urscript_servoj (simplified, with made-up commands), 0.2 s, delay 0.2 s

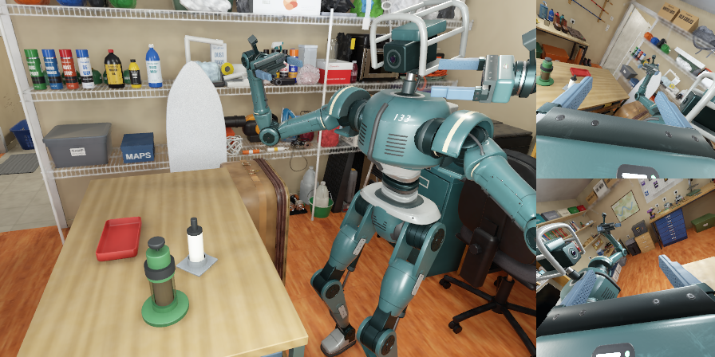R joints 53 43 15 107 -46 93 3, 328 -247 503, 1 100 -7, 95 -3 -30, 110. L joints 51 58 28 127 -57 79 32, 272 236 540, 46 -88 -7, -82 -46 35, 110. Torso joints 432. Base. Camera 962 637 628, -50 -76 -42, -84 54 2
right: servoj([0.9287, 0.7547, 0.2675, 1.8707, -0.8087, 1.6173, 0.0609])
right: rq_move(0)
left: servoj([0.8922, 1.0156, 0.4936, 2.2163, -0.9969, 1.3867, 0.5592])
left: rq_move(0)
set_torso([0.432])
set_base([0.000, 0.000, 0.0000])

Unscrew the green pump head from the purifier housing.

right: servoj([0.9295, 0.7546, 0.2675, 1.8695, -0.8081, 1.6180, 0.0606])
left: servoj([0.8936, 1.0161, 0.4915, 2.2159, -0.9966, 1.3855, 0.5591])
set_base([0.071, 0.062, 0.0107])
